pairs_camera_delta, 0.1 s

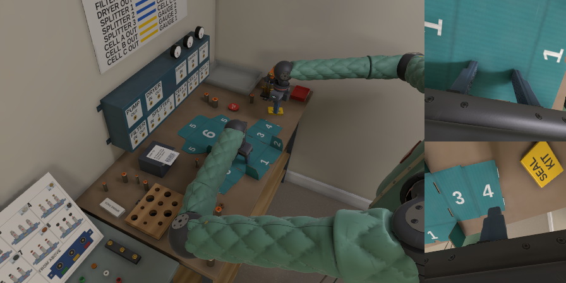R 300 -145 1523, -3 75 66, 59 -52 61, 0. L 123 68 1409, 17 52 84, 80 42 -42, 60. Camera 1034, 1 -73 -69

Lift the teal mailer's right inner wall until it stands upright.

R: position x=+6 y=-21 z=+22 rotation rx=+1.3 ry=+0.6 rz=-0.5 grip=+1 | L: position x=+2 y=+7 z=+8 rotation rx=+0.2 ry=+0.1 rz=-0.1 grip=+1
